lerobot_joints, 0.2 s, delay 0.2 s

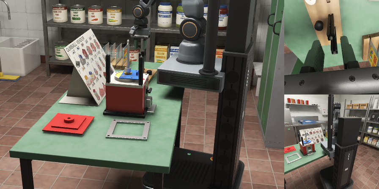R joints 8 6 138 0 35 76, 353 -40 180, 0 0 -100, 99 10 0, 34. Torso joints 491. Base. Camera -375 1891 718, 32 -87 -37, -94 -35 2
{"j1.pos": 7.8, "j2.pos": 6.5, "j3.pos": 138.2, "j4.pos": 0.0, "j5.pos": 35.2, "j6.pos": 76.3, "grip.pos": 36, "t1.pos": 490.7, "forward.pos": 0.0, "left.pos": 0.0, "turn_left.pos": 0.0}

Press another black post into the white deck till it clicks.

{"j1.pos": 7.9, "j2.pos": 11.4, "j3.pos": 139.0, "j4.pos": -0.1, "j5.pos": 29.4, "j6.pos": 76.3, "grip.pos": 36, "t1.pos": 490.6, "forward.pos": 0.1, "left.pos": 0.0, "turn_left.pos": 0.0}
